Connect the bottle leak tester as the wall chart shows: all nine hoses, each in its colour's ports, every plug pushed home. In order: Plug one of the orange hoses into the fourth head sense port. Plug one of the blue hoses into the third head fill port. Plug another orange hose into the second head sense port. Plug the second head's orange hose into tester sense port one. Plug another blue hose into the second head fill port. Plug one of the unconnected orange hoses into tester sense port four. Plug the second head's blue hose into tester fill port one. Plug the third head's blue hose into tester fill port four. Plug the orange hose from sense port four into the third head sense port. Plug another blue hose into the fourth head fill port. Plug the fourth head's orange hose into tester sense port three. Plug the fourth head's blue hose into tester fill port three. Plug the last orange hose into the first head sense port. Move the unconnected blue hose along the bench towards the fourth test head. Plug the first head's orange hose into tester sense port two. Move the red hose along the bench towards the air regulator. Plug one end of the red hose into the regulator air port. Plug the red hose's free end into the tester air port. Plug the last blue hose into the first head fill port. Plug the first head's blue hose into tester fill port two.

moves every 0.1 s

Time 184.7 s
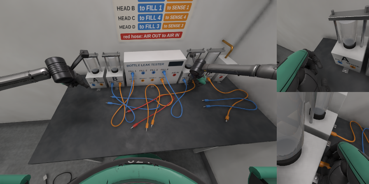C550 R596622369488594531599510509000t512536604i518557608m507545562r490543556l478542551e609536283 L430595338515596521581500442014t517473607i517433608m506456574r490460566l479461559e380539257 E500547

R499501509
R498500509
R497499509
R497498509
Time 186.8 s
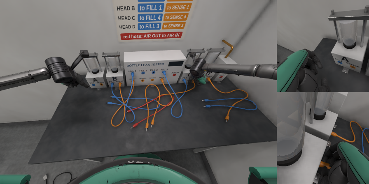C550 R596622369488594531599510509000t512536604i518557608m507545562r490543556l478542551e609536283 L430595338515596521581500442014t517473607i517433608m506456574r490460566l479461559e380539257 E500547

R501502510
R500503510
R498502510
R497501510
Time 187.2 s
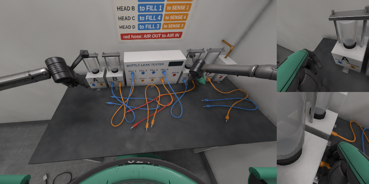C550 R596623370488594532599509509000t512537604i518557608m507545562r490543556l478542551e609537284 L430595338515596521581500442014t517473607i517433608m506456574r490460566l479461559e380539257 E500547

R496499510
R496497509
R498497506
R500498503
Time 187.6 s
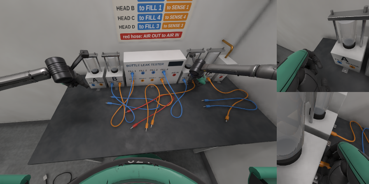C550 R595622369488594532599510509000t513536604i518557608m507545562r490543556l478542551e609537283 L429595338515597521581500442014t517473607i517433608m506456574r490460566l479461559e379539257 E500547

R501499501
R501499500
R501499500
hold
hold
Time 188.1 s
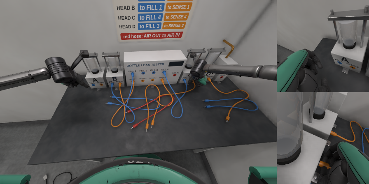C550 R596622368488594531599510509000t514536605i518557608m507545562r490543556l478542551e610536281 L430595338515597521581500442014t517473607i517433608m506456574r490460566l479461559e379539256 E500547

R499499503
R498499505
R497498509
R496498512
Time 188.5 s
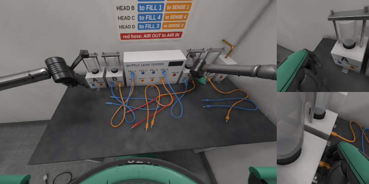C550 R596622368488594531599510509000t513536604i518557608m507545562r490543556l478542551e609537283 L430595338515597521581500442014t517473607i517433608m506456574r490460566l479461559e379539257 E500547

R497497511
R498495510
R500495510
R501496510
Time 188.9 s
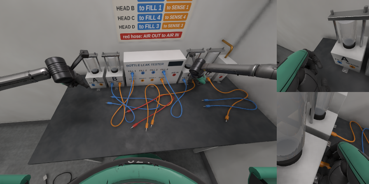C550 R595622369488594531599510509000t512536604i518557608m507545562r490543556l478542551e609537283 L430595338515596521581500442014t517473607i517433608m506456574r490460566l479461559e379539257 E500547

R501498510
R502500511
R501501511
R500502511e495497504
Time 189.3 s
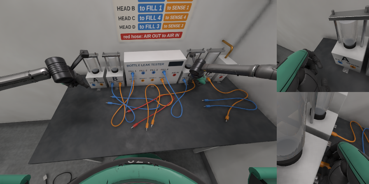C550 R596622370488594531599510509000t512537604i518557608m507545562r490543556l478542551e609537284 L430595338515596522581500442014t517473607i517433608m506456574r490460566l479461559e380539257 E500547

R499502510
R497501510
R497499510
R497498510
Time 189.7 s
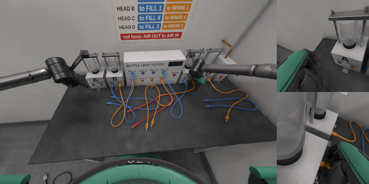C550 R596623370488594532599509509000t512537604i518557608m507545562r490543556l478542551e608536284 L430595338515596521581500442014t517473607i517433608m506456574r490460566l479461559e379539257 E500547

R498498507
R500498504
R501499501
R501499500
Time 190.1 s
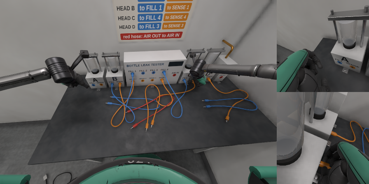C550 R596622368488594532599510509000t513536604i518557608m507545562r490543556l478542551e609536282 L430595338515597521581500442014t517473607i517433608m506456574r490460566l479461559e379539257 E500547

R501499500
hold
hold
R499500499
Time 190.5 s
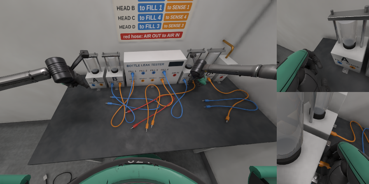C550 R596622368488594531599510509000t514536604i518557608m507545562r490543556l478542551e610536282 L430595338515597521581500442014t517473607i517433608m506456574r490460566l479461559e380539256 E500547

R498501498
R498501500
R498500502
R497499504
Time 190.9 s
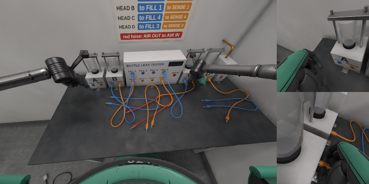C550 R595622368487594531599510509000t514536604i518558608m507545562r490543556l478542551e609536282 L429595338515597521581500442014t517473607i517433608m506456574r490460566l479461559e379539256 E500547

R497499506
R497499507
R497499507
R496499508
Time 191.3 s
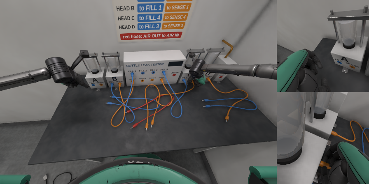C550 R595622369488594531599510509000t513537604i518558608m507545562r490543556l478542551e608536283 L429595338515597521581500442014t517473607i517433608m506456574r490460566l479461559e379539257 E500547

R496500508
Rt506521488i505478484
R497499507
R498499504
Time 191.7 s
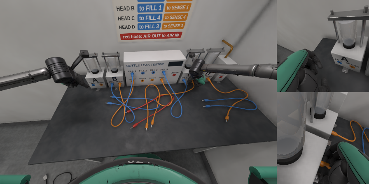C550 R595623369488594531599510509000t512537604i518558608m507545562r490543556l478542551e608536284 L429595338515596521581500442014t517473607i517433608m506456574r490460566l479461559e379539257 E500547

R499500501
R499500499
R499500497
hold
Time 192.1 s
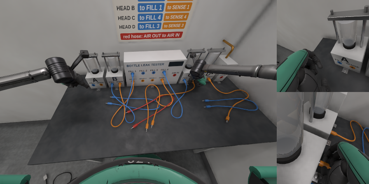C550 R595622368487594532599510509000t514536604i519558608m507545562r490543556l478542551e610536282 L430596338515597521581500442014t517473607i517433608m506456574r490460566l479461559e379539256 E500547

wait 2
R499500500
R499500502
R499500504
R498500505
